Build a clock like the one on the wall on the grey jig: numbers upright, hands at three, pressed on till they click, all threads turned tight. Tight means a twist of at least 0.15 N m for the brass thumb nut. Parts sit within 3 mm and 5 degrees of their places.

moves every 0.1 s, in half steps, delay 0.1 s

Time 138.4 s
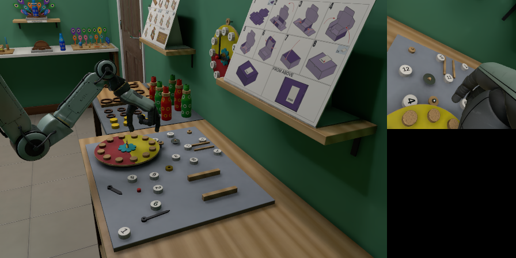C525 R458627520499600500600501502045t520513647i520603649m508552590r487549580e373615468

R565518530t502509482i501490485
R565520530t501504490i502491484
R564522532501502498500t501503495i501497492
R560526531t500502498i500500499
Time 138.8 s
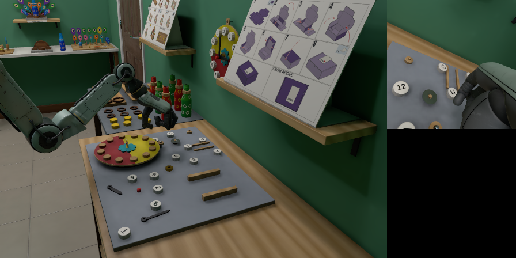C525 R472631526499600500600501501030t522522630i522590632m508552590r487549580e382611474

R555530527t501505498i500499502m500500499r500500499
R544532522t500500499i501499498m500501500r500499500
R532530517t499499502i500499499r500500499
R520524510t499501501i500497498m500500498r500500498
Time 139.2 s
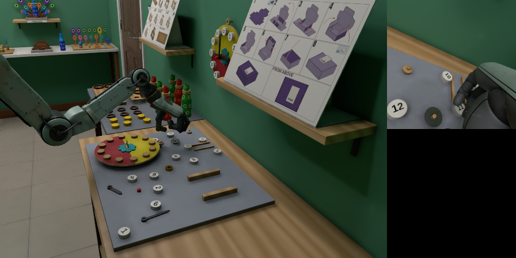C525 R482638531499600500600501501028t522524629i522590632m508553589r487548580e388607477

R511518506t500506499i500493498m500500496r500500496
R505510504501502498500i501493498
Rt501506497i501494497m500500496r500500496
Rt500495500i499505500m500500504r500500504
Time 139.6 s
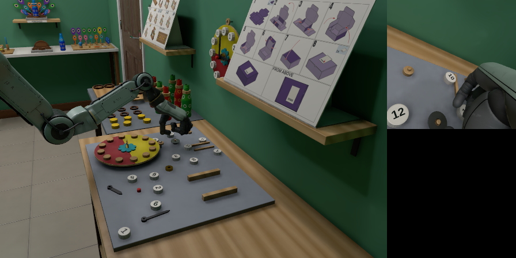C525 R484640532500600500600500500019t522530628i523583630m508553585r487548575e388607477

hold
hold
R499508504m500500501
R499518507
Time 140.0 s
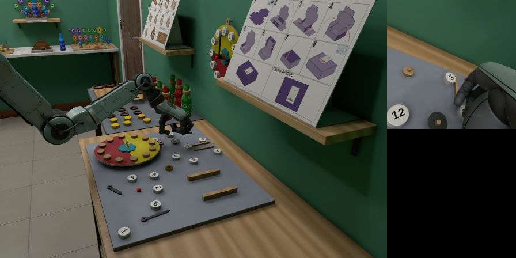C525 R484641533500600500600500500028t521524629i522589630m508553590r487548580e388607477

R498530506
R499536504
R499530502
R500520500
